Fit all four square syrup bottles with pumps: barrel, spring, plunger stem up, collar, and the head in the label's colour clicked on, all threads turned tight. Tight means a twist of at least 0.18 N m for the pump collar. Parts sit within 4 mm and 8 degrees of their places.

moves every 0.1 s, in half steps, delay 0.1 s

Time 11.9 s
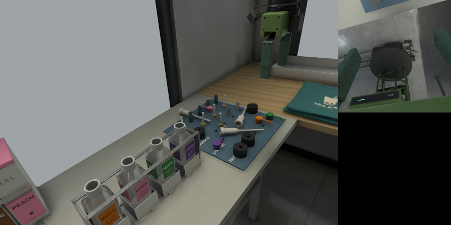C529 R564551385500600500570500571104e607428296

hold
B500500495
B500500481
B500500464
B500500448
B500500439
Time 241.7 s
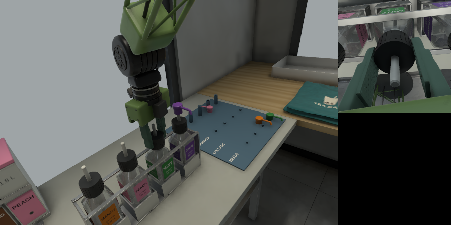C529 R479586360500600501565500576045e536453287

R500500500500582500500
R500500500500582500500
R500500500500582500500
R500500500500582500500
R500500500500582500500
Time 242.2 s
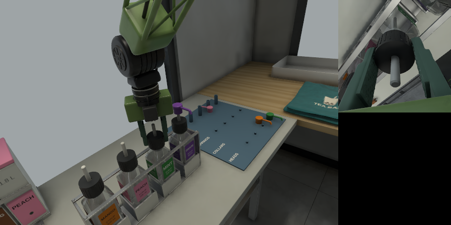C529 R479586360500600501599500511045e536453287

R500500500500582500500
R500500500500582500500
R500500500500582500500
R502500501500582500500
R502500501500582500500
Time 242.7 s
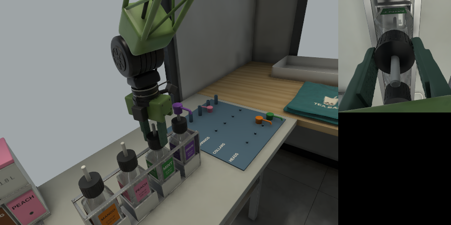C529 R479586360501600501580500440045e536453287

R500500500500582500500
R500500500500582500500
R500500500500582500500
R502500501500582500500
R502500501500582500500
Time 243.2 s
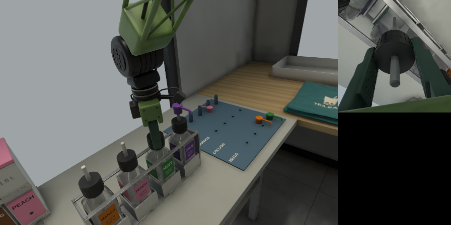C529 R479586360501600500516500401045e535453287

R500500500500582500500
R500500500500582500500
R500500500500582500500
R500500500500572500510
R500500500500542500509
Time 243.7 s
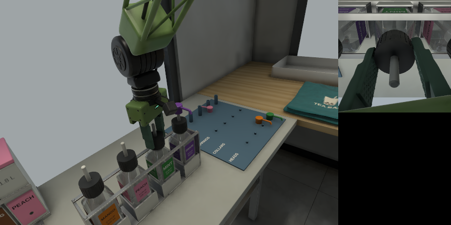C529 R479586360501600500445500417045e535453287

hold
R500500500
R500500500500490500500
R500500500500460500500
R500500500500430500500
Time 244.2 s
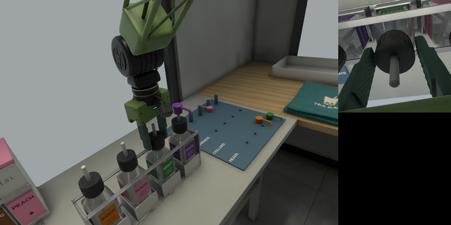C529 R479586360501600500437500422054e535453287

R500500500500418500500
R500500500500418500500
R500500500500418500500
R500500500500418500500
R500500500500418500500
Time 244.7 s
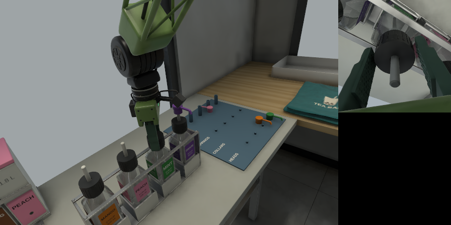C529 R479586360501600500510500400054e535453287

R500500500500418500500
R500500500500418500500
R502500501500418500500
R500500500500418500500
R499500502500420500500
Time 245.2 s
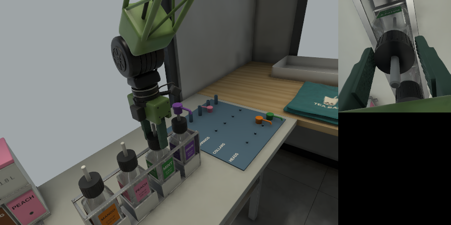C529 R479586360501600501576500435054e536453287

R499500502500420500500
R500500500500418500500
R501498498500418500500
R500500500500418500500
R500500500500418500500
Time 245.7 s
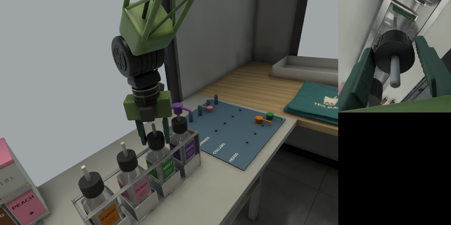C529 R479586360500600501600500504054e536453287

R500500500500418500500
R500498500500418500500
R500500500500418500500
R500502500500418500500
R500500500500418500500
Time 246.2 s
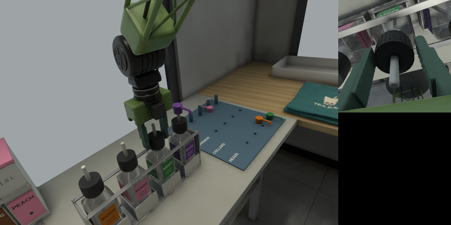C529 R479586360499600501569500572054e536453287

R500500500500418500500
R500500500500418500500
R500500500500434500486
R500500500500466500500
hold
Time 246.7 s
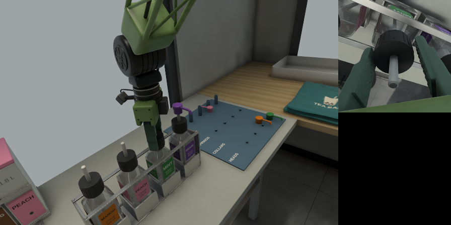C529 R479586360499600500510500600051e536453287

hold
hold
hold
R500500500501516498493
R500500500500546500504
R499500502500572500500
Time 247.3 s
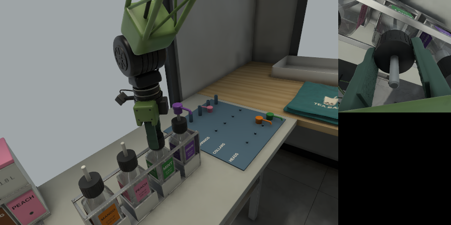C529 R479586360499600500513500599045e536453287

R499500502500582500500
R499500502500584500500
R499500502500584500500
R499500502500582500500
R499500502500582500500
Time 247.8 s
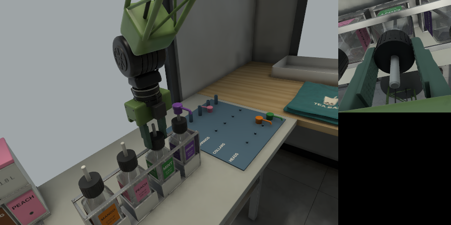C529 R479586360499600501575500566045e536453287

R499500502500584500500
R499500502500584500500
R499500502500584500500
R499500502500584500500
R501500502500584500500
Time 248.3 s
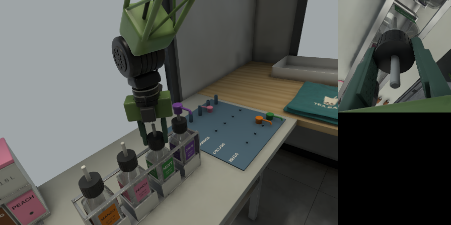C529 R479586360500600501600500496045e536453287

R501500502500582500500
R501500502500582500500
R502500501500584500500
R502500501500584500500
R502500501500584500500
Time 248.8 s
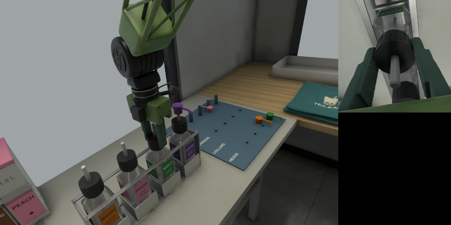C529 R479586360501600501569500428045e535453287

R502500501500584500500
R502500501500582500500
R502498501499580502500
R502498501499576502500
R502498501500566500500
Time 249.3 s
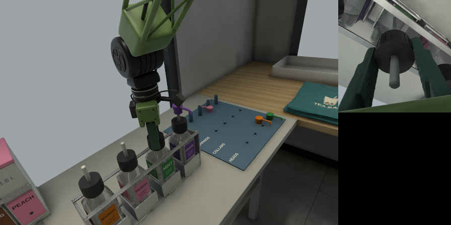C529 R479586360501600500501500400045e535453287

R502498501500552500500
R502498501500544500500
R502500501500544500500
R499500502500546500500
R499500502500546500500
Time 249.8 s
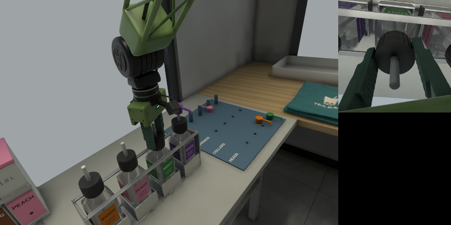C529 R479586360501600500456500410046e535453287

R499500502500536500500
R500500500500520500500
hold
hold
R502500501500504500511
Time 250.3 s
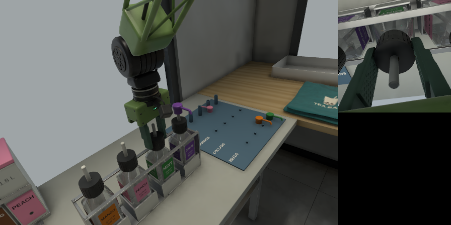C529 R479586360501600500436500423045e535454287

hold
hold
hold
hold
hold
R498474499
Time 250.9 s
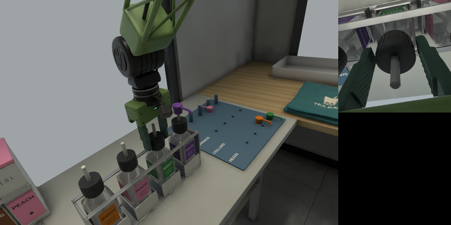C529 R479586360501600499435500424056e535453288

R500444500
R502422501
R507416506
R531422523500498500500
R563432543500496500490
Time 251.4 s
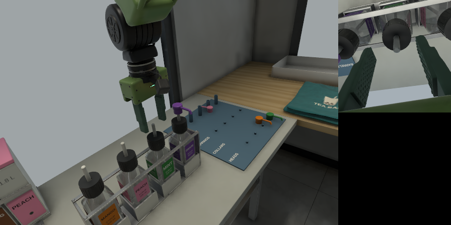C529 R480570361501600500435500424056e540449283

R586458560
R596480567500498500500
R600502569500496500500
R602514568
R600524569500498500500
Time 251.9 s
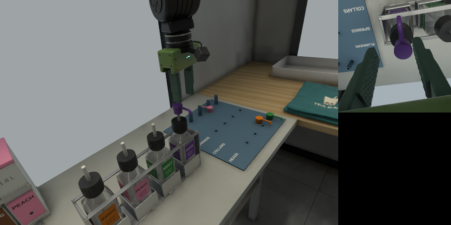C529 R504563378500600499438500422046e553446287

R600530569500498500500
R598536567502496501500
R596540567
R595542564501496498500
R594548566
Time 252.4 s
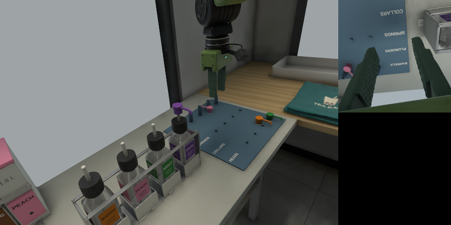C529 R530572396500600500440500420046e564451300

R592548566500498500500
R593548564502498501500
R592552566502496501500
R591554563
R591556563501496498500
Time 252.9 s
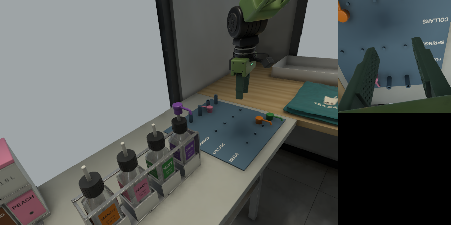C529 R555585413499600500442499418046e575460315

R589556563
R590560561502498501500
R588562560502498501500
R582560557500496500500
R574556550
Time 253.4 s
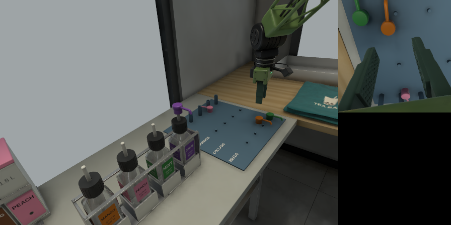C529 R578601430500600500444500417046e587474331

R558546540502498499500
R539532527
R517516513
R505506503500500500500
hold
